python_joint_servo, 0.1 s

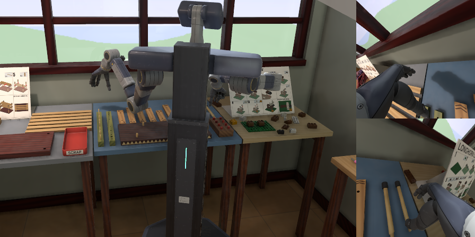R joints 28 78 -95 98 39 -80 99, 541 -69 88, 7 16 -98, 93 -36 1, 65, tips 15 6 125, 23 87 126, 6 86 125, -10 40 66, -22 39 60. L joints 34 48 16 90 -19 -99 3, 434 581 167, 0 0 -100, -50 -87 0, 96, tips 15 12 123, 21 -106 124, 4 -106 125, -13 -107 122, -28 -104 102. Torso joints 524. Base. Camera -1414 -142 804, 91 13 -39, 16 -99 3
right.servo_j([0.488, 1.356, -1.655, 1.702, 0.675, -1.403, 1.735])
right.gripper.move(0.065)
right.move_thumb(0.015, 0.006, 0.125)
right.move_index(0.023, 0.087, 0.126)
right.move_middle(0.006, 0.086, 0.125)
right.move_ring(-0.010, 0.040, 0.066)
right.move_little(-0.022, 0.039, 0.060)
left.servo_j([0.592, 0.835, 0.273, 1.569, -0.323, -1.720, 0.047])
left.gripper.move(0.096)
left.move_thumb(0.015, 0.012, 0.123)
left.move_index(0.021, -0.106, 0.124)
left.move_middle(0.004, -0.106, 0.125)
left.move_ring(-0.013, -0.107, 0.122)
left.move_little(-0.028, -0.104, 0.102)
torso.move(0.524)
base.move(0.000, 0.000, 0.000)

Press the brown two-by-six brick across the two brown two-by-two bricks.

right.servo_j([0.331, 1.342, -1.605, 1.474, 0.663, -1.410, 1.800])
right.gripper.move(0.058)
right.move_thumb(0.015, 0.010, 0.125)
right.move_index(0.023, 0.083, 0.125)
right.move_middle(0.006, 0.082, 0.125)
right.move_ring(-0.010, 0.040, 0.067)
right.move_little(-0.021, 0.039, 0.060)
left.servo_j([0.592, 0.832, 0.274, 1.569, -0.322, -1.718, 0.047])
torso.move(0.525)
